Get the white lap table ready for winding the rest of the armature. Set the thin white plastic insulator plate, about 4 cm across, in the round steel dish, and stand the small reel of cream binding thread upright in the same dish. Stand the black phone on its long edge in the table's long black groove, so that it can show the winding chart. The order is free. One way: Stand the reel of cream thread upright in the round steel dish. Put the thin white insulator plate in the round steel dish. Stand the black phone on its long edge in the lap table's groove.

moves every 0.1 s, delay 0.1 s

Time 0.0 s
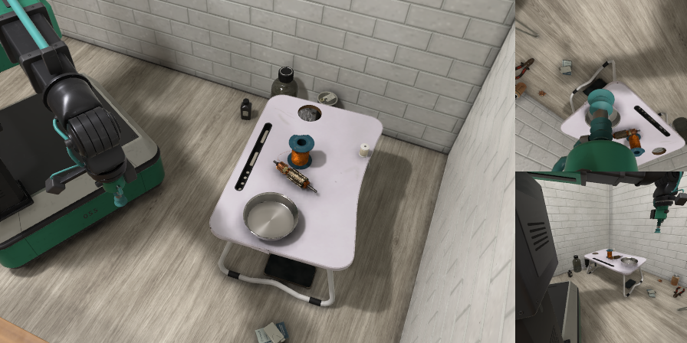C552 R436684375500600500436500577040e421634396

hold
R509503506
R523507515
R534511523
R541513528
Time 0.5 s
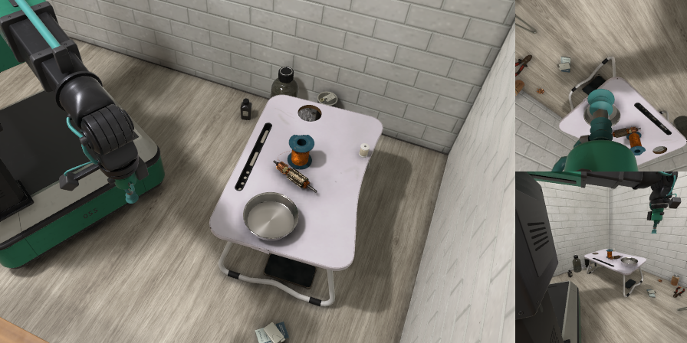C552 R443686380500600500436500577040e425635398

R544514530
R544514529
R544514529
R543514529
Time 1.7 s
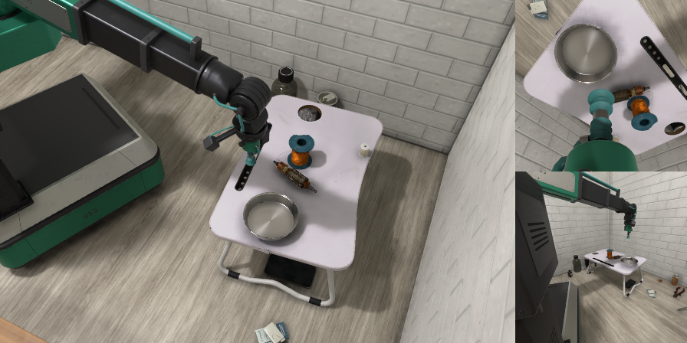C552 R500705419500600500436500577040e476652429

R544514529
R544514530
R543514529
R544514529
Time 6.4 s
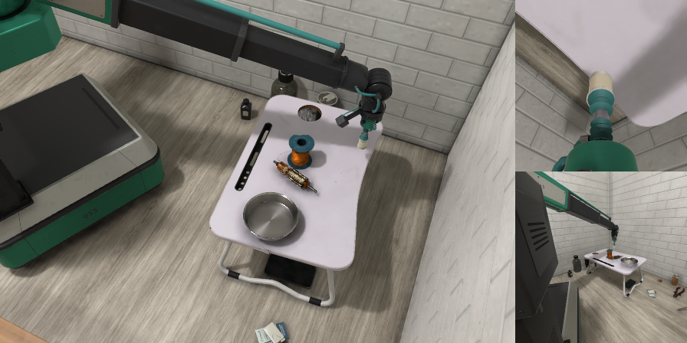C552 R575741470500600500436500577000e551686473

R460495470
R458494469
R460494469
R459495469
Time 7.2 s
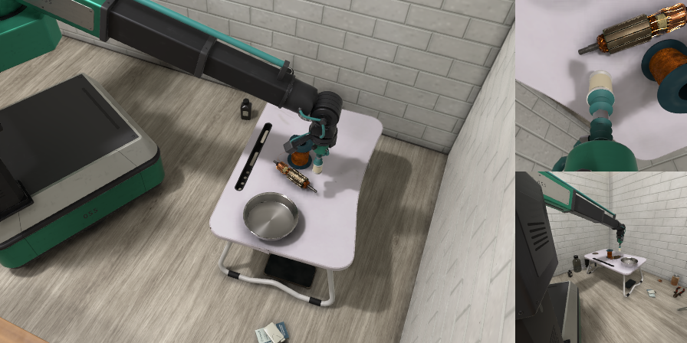C552 R539737443500600500436500577000e516681449

R458500469
R459503470
R460508471
R463513473
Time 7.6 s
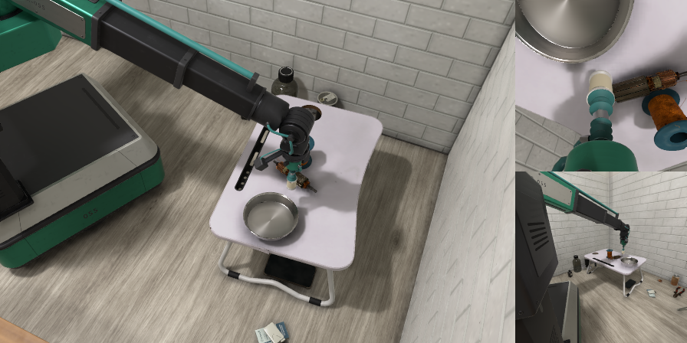C552 R519738428500600500436500577000e495682435

R471519479
R479522485
R489520492
R494517496
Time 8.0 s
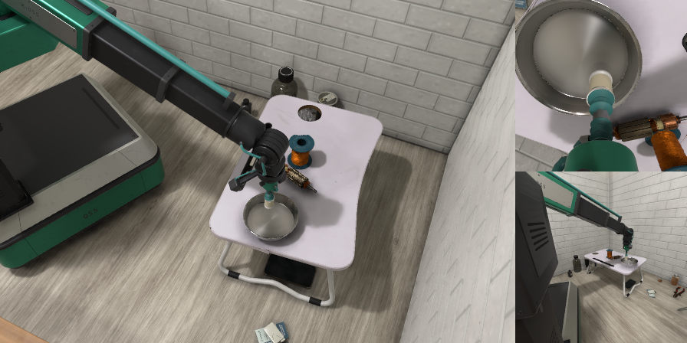C552 R508746419500600500436500577000e487689430

R498512498
R500508500
R500504500
R500502500500500500530
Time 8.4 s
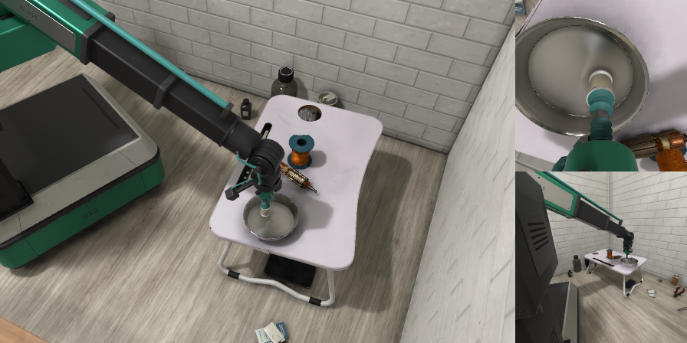C552 R507750419500600500436500577000e486692429

hold
hold
hold
hold
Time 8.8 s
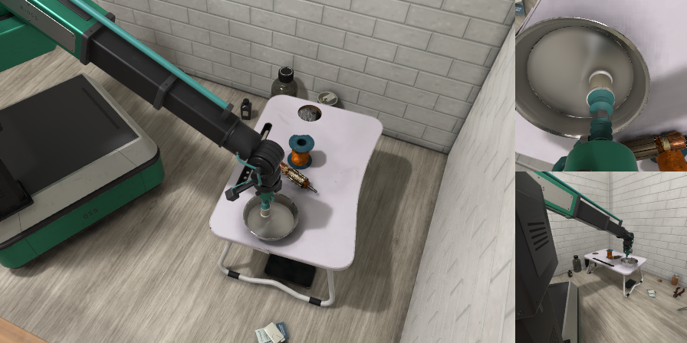C552 R507751419500600500436500577040e486693429

hold
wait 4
R501491502
R502481506
R506476516
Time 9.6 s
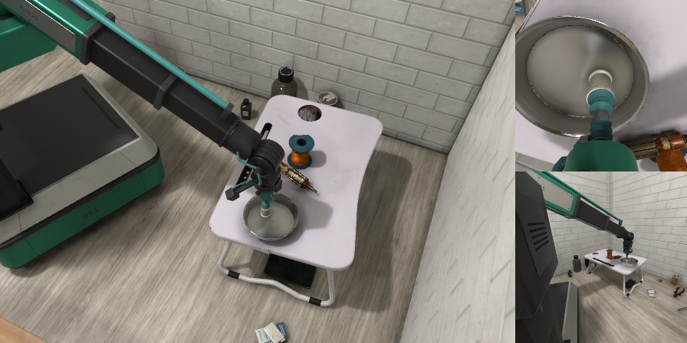C552 R507749419500600500436500577040e486691429

R511476526500501500500
R516479538501502501500
R519485545501504501500
R521489550501506501500
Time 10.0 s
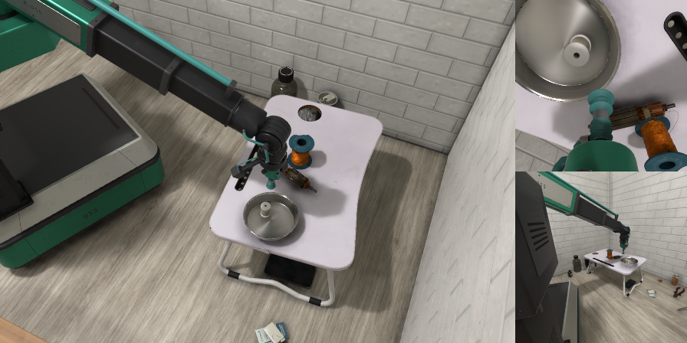C552 R513739433499600501437499578040e492681443

R521492551502508501500
R521496551502510501500
R521498551502510501500
R522499552502510501500
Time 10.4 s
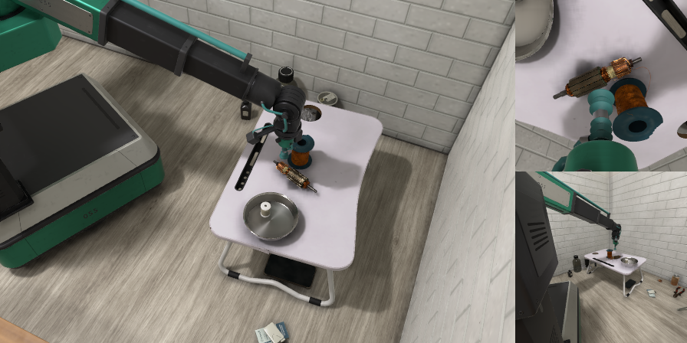C552 R520736452498600502446497584040e499680457

R521501550502510501500
R521504551502511502500
R522506551503511502500
R522510550503510501500
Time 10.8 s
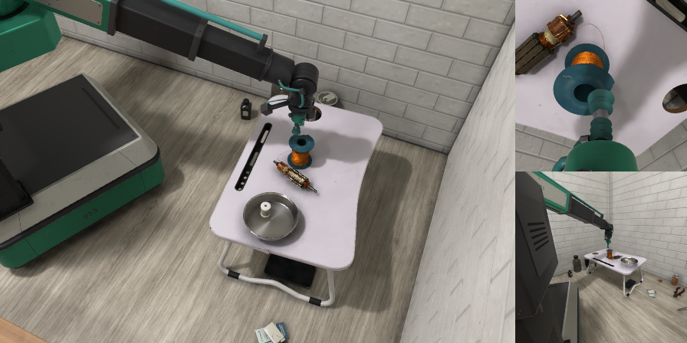C552 R530736474496600505460494592040e508680475

R521513550502510501500
R521515549502510501500
R522517549502510501500
R521518548502511501500
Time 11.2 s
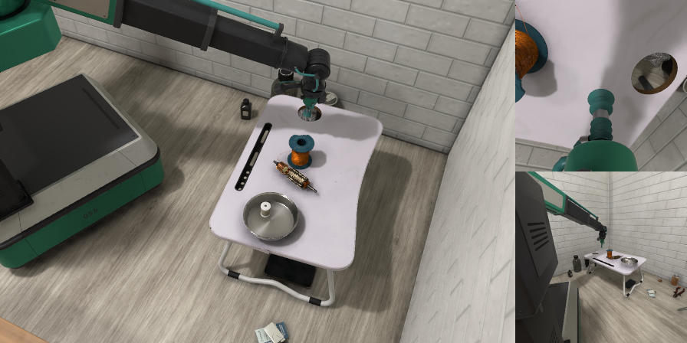C552 R539742496496600509475490596040e517685493

R521519547502511502500
R521519547502510502500
R521520547502509501500
R521520548502508500500
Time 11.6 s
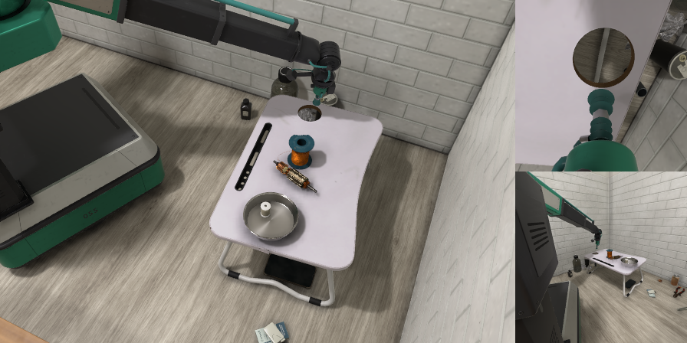C552 R548750517495599512491487599040e527693510

R521521546502506500500
R520522546
R520523547501501501500
R520524547
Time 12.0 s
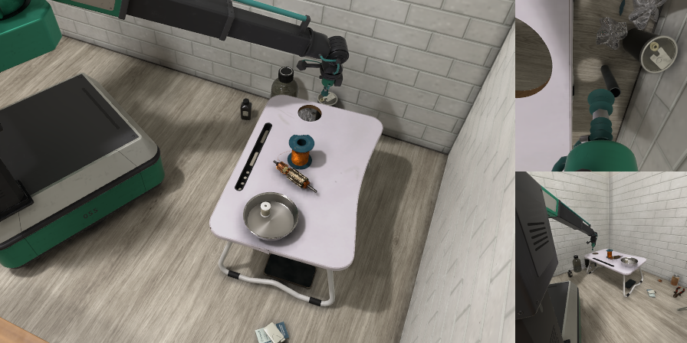C552 R557759538496599515500485599040e536702527

R519525544500500500500
R517528541
R515531538
R511532529
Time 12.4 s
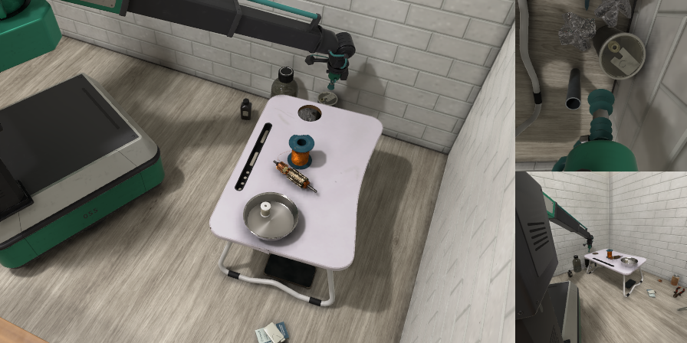C552 R565770557495599515500485599040e545713545

R507529520
R503517510
R500505503
R499500500
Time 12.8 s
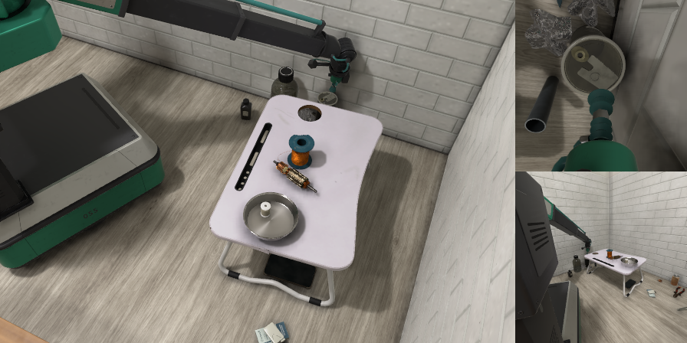C552 R569782567495599515500485599040e549724554

hold
R500502500
R500511502
R499521504500500500460
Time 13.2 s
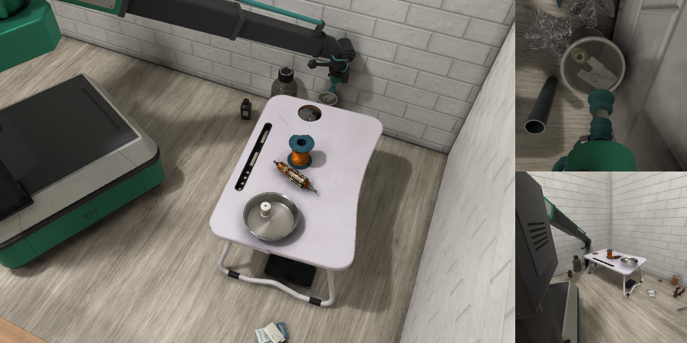C552 R568782567495599515500485599040e549724554

R499521504
R499515502
R499511501
R500509501
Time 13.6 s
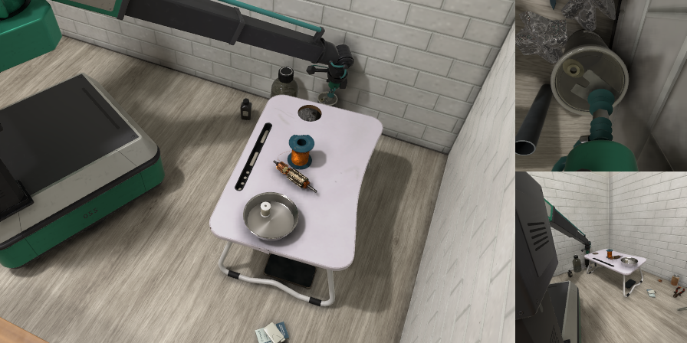C552 R568790568495599515500485599040e549731555

R500505501
hold
hold
hold
R500499500
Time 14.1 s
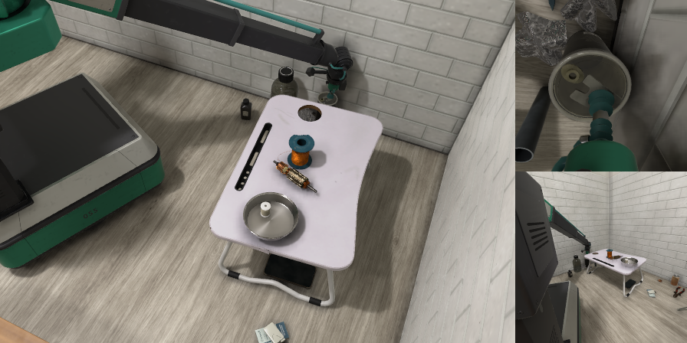C552 R568792569495599515500485599000e549733556

R501493499
R501487498
R501482497
R501477496
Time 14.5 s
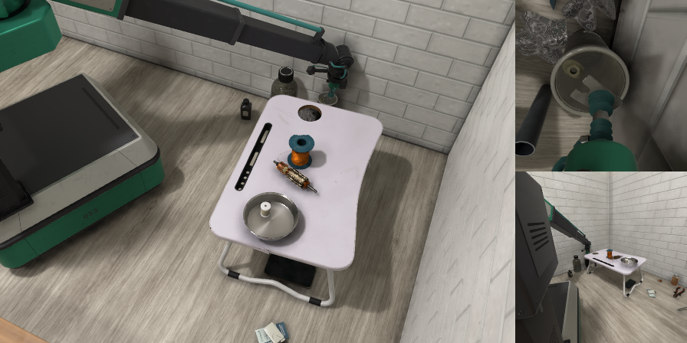C552 R568789568495599515500485599000e549730555

R501475496
R501483497
R500494499
hold
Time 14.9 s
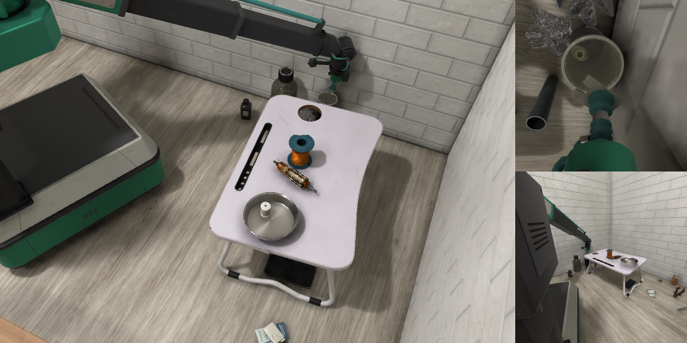C552 R569780567495599515500485599000e549722554

hold
R496490488
R491479474
R488470465
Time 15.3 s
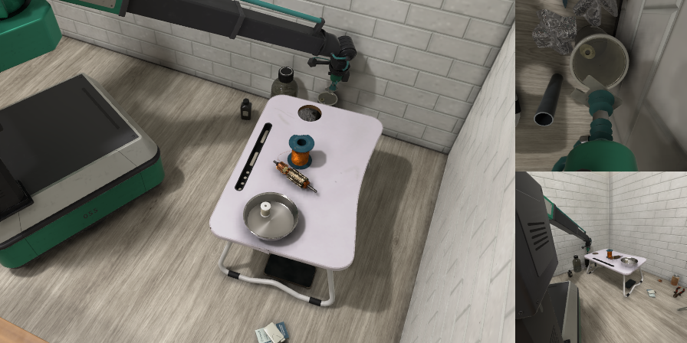C552 R567777563495599515500485599000e548720552

R488468461
R487467459
R486469458499500500500
R486471458498500499500
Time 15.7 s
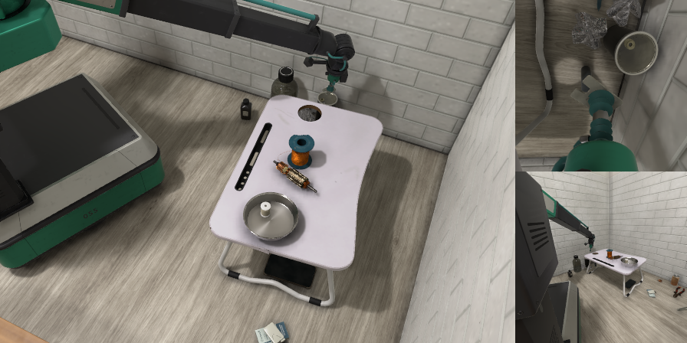C552 R561762544495599515500485599000e541705533

R485472456497500499500
R485475455
R485478453498500499500
R484480452497500499500
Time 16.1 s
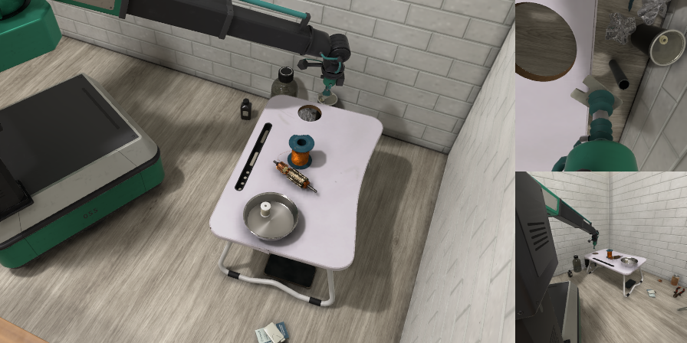C552 R555751524497599512500488599000e533694516

R484481453497500499500
R484482452497500500500
R484483451497500500500
R484484452497500499500
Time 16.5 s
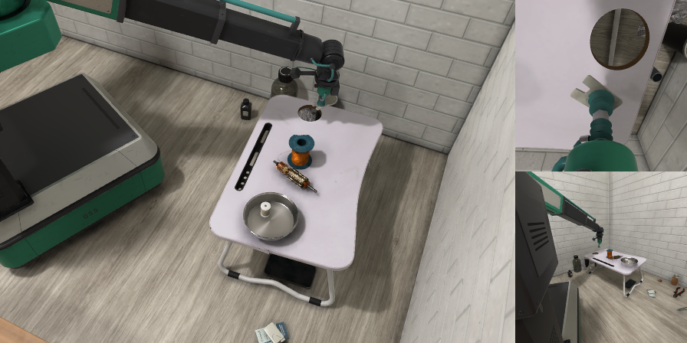C552 R548743503497600508500492600000e525687500

R484485451497500499500
R484487451497500499500
R483489450497500499500
R483492449497500499500
